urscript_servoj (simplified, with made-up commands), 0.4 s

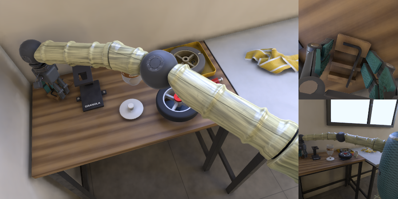R joints 96 21 64 32 113 82 -80, 1045 -347 821, 0 1 -100, 100 -5 0, 69. Torso joints 519. Camera 395 43 1612, 26 -51 -82, -92 -38 -6
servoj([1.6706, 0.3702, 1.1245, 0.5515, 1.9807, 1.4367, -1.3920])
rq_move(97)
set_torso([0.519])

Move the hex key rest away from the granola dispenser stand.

servoj([1.6720, 0.3740, 1.1241, 0.5591, 1.9787, 1.4313, -1.3885])
rq_move(143)
